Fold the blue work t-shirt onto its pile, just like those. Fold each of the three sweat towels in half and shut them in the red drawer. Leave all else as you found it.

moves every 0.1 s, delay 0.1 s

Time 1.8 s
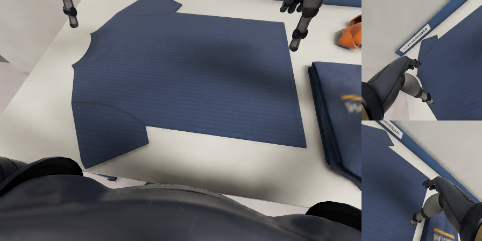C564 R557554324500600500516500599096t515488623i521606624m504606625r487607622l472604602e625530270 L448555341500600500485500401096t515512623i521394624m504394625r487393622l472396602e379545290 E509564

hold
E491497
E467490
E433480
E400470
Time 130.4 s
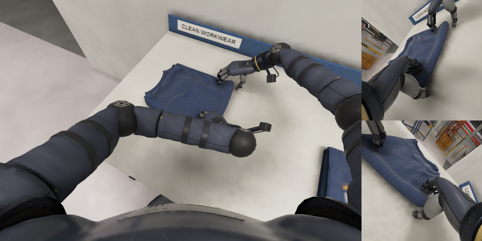C560 R555642370486599503403485521065t515506624i521586625m504586625r488587622l472589609e605580293 L531642316495599514534515407064t515492624i521413626m504414625r487413622l472411609e463594299 E500560

R499504500t501514500i500492500m500496500 L499503502t501488500i499506500m500503500
R498504500t502523498i499488500m500494500r500496500l500497500 L499503503t501479498i499510499m500506499
R497503500t501524496i499487499m500492499r500496500l500497500 L499503503t501477497i499512499m500507499r500503500l500502500
Rt499495500i500501500m500497500r500499500l501500500 L499502502t501480496i500512499m500509499r500506500l500505500
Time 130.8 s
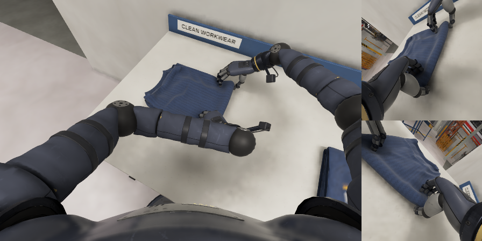C560 R554642370485599503403485521037t516526623i521576625m504581625r488580622l472582609e604580293 L531643317495599514534515407039t516474623i520422625m504419625r487419622l472417609e463594299 E500560

R499502500t499489501i500503500m500496500r500498500l500499500 L499501501t499510501i501500500m500503500r500502500l500502500
R499503500t499484502i501505500m500497501l500499500 L499501501m500502501
R498503500t500496501i500500501m500496501r500497500l500497500 L500502501t499515503i501498501m500502501r500501500l500501500
R499504501t500503500i500498500m500501500r500495500l500494500 L499502502m500503501r500501500
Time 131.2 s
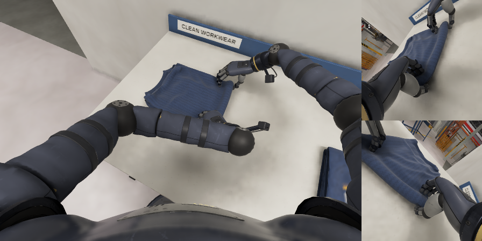C560 R554642370485599504403485521046t515517624i521578625m504578625r488578622l472580609e604580293 L530642318495599514534515407042t515480624i521423625m504423625r487422622l472420609e462594300 E500560

R499504501t501513498i500493499m500499499 L499503502t500501501i500503501m500504501r500503500l500503500
R499505500t501523495i500488498m500496499r500496500l500496500 L499503502t501491499i499505499m500503499r500506500l500506500
R498504500t502527493i500485497m500493499l500498500 L499503503t502480496i499510498m500505498r500506500l500506500
R499503501t502521493i500486497m500493499r500496500l500497500 Lt503471491i499515496m500508497r500505500l500505500
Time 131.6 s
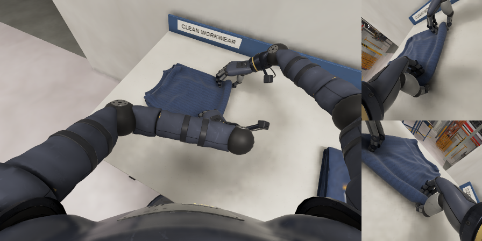C560 R553642370485599504403485521020t516537620i521569624m504574624r488573622l472575609e603581293 L530643318495599514534515407031t516473623i521428625m504427625r487428622l472426609e462594300 E500560

R500503500t501514496i499489498m500493499r500495500l500495500 L499502502t502477492i500513497m500508498r500504500l500504500
R500504500t500506499m500494500r500495500l500494500 Lt501487495i500511498m500507499r500504500l500504500
R500504500t500506498i499491498m500494499r500495500l500495500 L500502501t501494499m500505500r500504500l500504500
R500504501t500506498i500491498m500495500r500495500l500496500 L500503502i500509498m500505500r500504500l500504500
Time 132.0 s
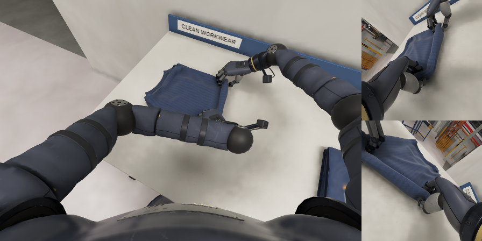C560 R552642370485599504403484520008t517543619i520565624m504568624r488568622l472569609e603581294 L530643319495599514534515407008t517456619i521435624m504433623r487433622l472431609e462594300 E500560

R500504501t501508498i500490498m501495500r500496500l500497500 Lt501492498i500510498m500506500r500504500l500504500
R500504501t501509497i500490498r500497500l500497500 L499502502r500504500l500504500
R500505501t501511496i500489497m500495499r500497500 Lt501490496i500510497m500506499r500504500
R499505501t501514494i500488496m500494498r500497500l500497500 L500503502t501488495i499511497m500506498r500504500l500503500
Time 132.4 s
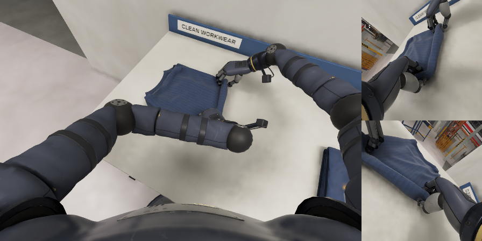C560 R551642371485599504403484520007t517543620i521563624m504566624r488564622l472565609e603581294 L530643320495599515534516407005t517456620i521437624m504436624r487436622l472436609e461594300 E500560

R499504501 L499504502i499512497
R499504501i499488497r500497500 L499503502t501487495m501506499
Rt500514494m500495499 L499503502t501486494i500512496r500502499l500501500
R499505500i499487496l501499500 L499503503t501485494i500513496m501506499r500503499l500502500
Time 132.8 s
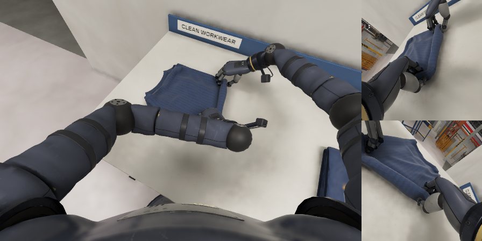C560 R551642371485599504403484521006t518543620i521562624m504564624r488562622l472563609e602581294 L529643320495599515534516407004t517456620i520437625m504438624r487438622l472437609e461594300 E500560

R499505501t500516493m500495499r500498499 L499503503m500506498r500503500
R499505501i500487496m500495499r500498499l500498500 L499504503t501485493
R498505501 L499503503t501484493i499514495m500506498r500503500l500501500
Ri499486496m500495499r500498500
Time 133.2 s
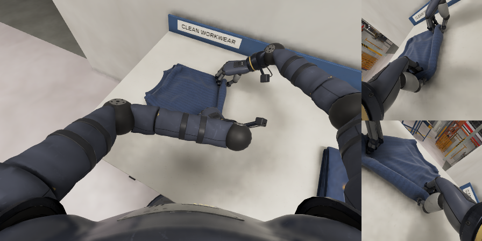C560 R550642371485599504403484521005t518543621i521562625m504563624r488561622l472561609e602581295 L529642321495599514534515407003t517456621i521437625m504439624r487440622l472439609e461594301 E500560

Rt501517492m501494498l500499500
Ri499486495r500498500 L499504502m500506498l501501500
Rt501518492r500498500 Li500515495
Rl500499500
R500504500
hold
R500505501
hold
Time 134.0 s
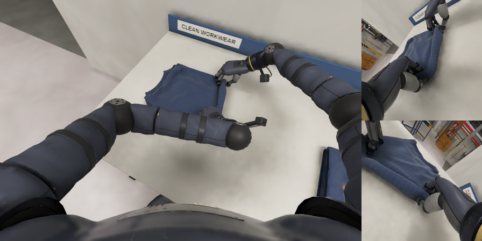C560 R550642371485599504403484521005t518542621i521561625m504562624r487559622l472560609e602581295 L529642321495599514534515407003t517456621i521437625m504439624r487441622l473441609e461594301 E500560

hold
R500500501499500499500 L498499502
R500494501499500498500 L497493502499499499500e495503499
R498485502499500498500 L496484502499499498500
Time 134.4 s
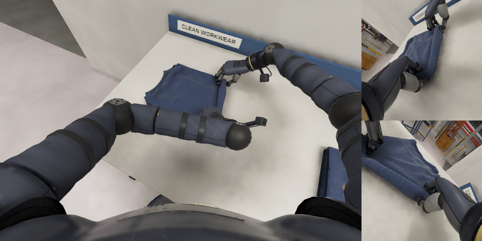C560 R550641371486599503403485521004t518543621i521561625m505562624r487559622l472560609e602580295 L529642321495599514534515407003t517456621i521437625m504439625r487441622l473441609e460594300 E500560

R497476503499500498500i499485495 L496476500499500497500m501507498r501502499
R496471503499500497500 L495471500499500497500l500501500e493487510
R495469503499500497500 L494470501499500497500t501483492e493475516
R494469503499500497500t501518492m500494498r500498500 L494470502499500498500i500516495m500507497r500502500e493466519
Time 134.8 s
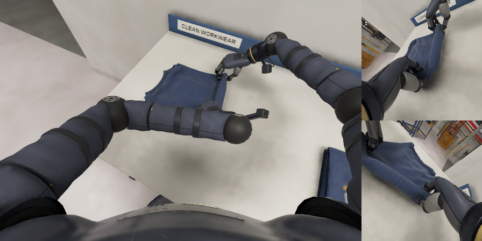C560 R548631372489599502403489521004t517543621i520562625m505562624r487559622l472560609e603574296 L527631321499599512535512407003t517456621i521437625m504440625r488442622l473441609e457588304 E500560

R493470504499500498500 L493470503499500498500e493465517
R491470504499500498500 L491470503499500498500e492468514
R490470504499500498500t501519491i500484494l500499500 L490470503499500498500t501482492r500502499l500501500e489470512
R489470504499500498500 L489470503499500498500e488472510
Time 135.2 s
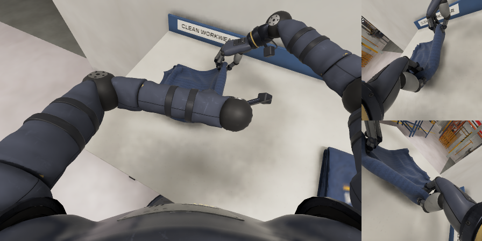C560 R545618373493600500402493521004t517543621i520562625m504561624r487558622l472560609e602567299 L524618323502599512536510407003t517456621i522438626m504440625r487442622l473442609e453574311 E500560

R488470505499500498500 L489471504499500498500e487470509
R488471504499500498500 L489471505498500498500i498516494m500508497r500502500e487465508
R488471504499500498500 L488470505e486460507
R488471504499500498500m500494498 L488471504499500499500t501481491e486457505
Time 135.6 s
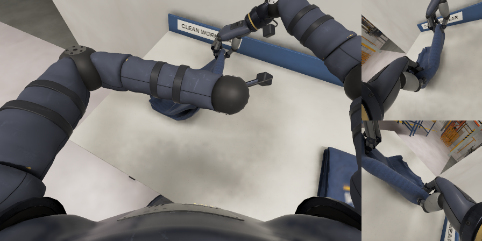C560 R540605375496600499402496521004t517543621i521562625m504561624r487558622l472559609e598560303 L519605325506599510536507407003t517456621i521438626m504440625r487442622l473443609e447559314 E500560

R488471504499500498500 L488471503499500498500
R489471504500500498500 L487471504499500498500
R489470504500501498500 L487471504499501499500e482449497
R488471503499501498500 L487472503499501499500i500517494r500502499e482434493
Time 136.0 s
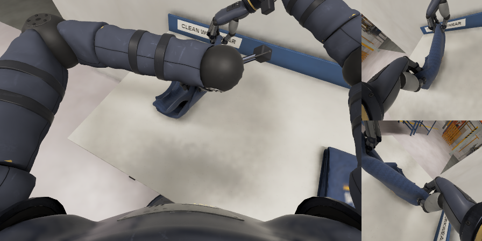C560 R536594377498600498402499521004t517543622i521562625m504561624r487558622l472559609e594555306 L514593326508599509536505407003t517456621i520438626m504440625r487443622l473443609e441550315 E500560

R487471502499501498500 L486471502499500499500e481449490
R486472502 L486472502499501499500e480466490
R485472503500501499500 L485471503499502499500e480468488
R486472503500502499500 L485472503499502499500e479475488
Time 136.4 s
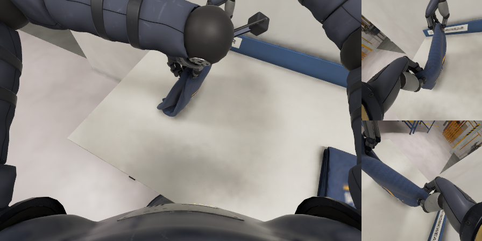C560 R530580378501600496403502523004t517543622i521562625m504561624r487558622l472559609e587546309 L508580328510599508534504406003t517456621i520438626m504440625r487443622l473443609e431524310 E500560

R487472501500502498500 L486472502499501499500e479484490
R489471499 L486471500499501499500e480487490
R491471498500501499500 L486471500500502499500
R494472496499503499500 L486472500500503499500
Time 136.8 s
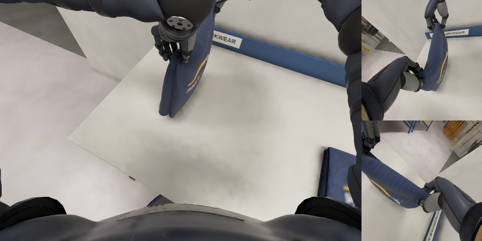C560 R525567379503600496403504525004t517543622i521561625m504561624r487558622l472559609e581539311 L502567328513599506532502405003t517456622i520438626m504440625r487443622l473443609e422517305 E500560

R496472494500506499500 L487472500500505499500
R499471492500508500500e507482495 L488472499500507500500
R503471490500509500500 L489471497500509500500
R505473488500508500500 L490472497500509500500
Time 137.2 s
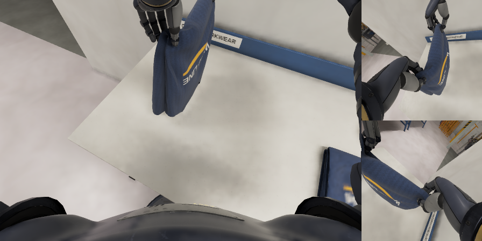C560 R523556376504600495406505532004t517543622i521561625m504561624r487558622l472559609e582533309 L497556328514599505525501403003t517456622i520438626m504440625r487443622l473443609e416515302 E500560

R506476487500508500500 L490475497500508500500
R505481490500506500500 L492482498500506500500
R503487494500504500500 L495488499500504500500
R502494497 L498494499
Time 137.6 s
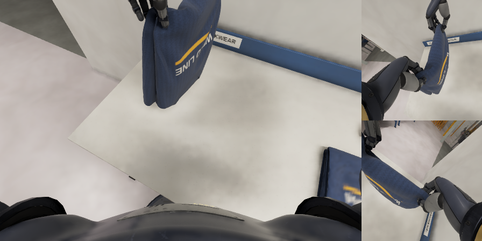C560 R525546372503600495410505543004t517543622i521561625m504561624r487558622l472559609e587528307 L493546327515599504514502401003t517456622i520438626m504440625r487443622l473443609e409513298 E500560

hold
hold
hold
hold
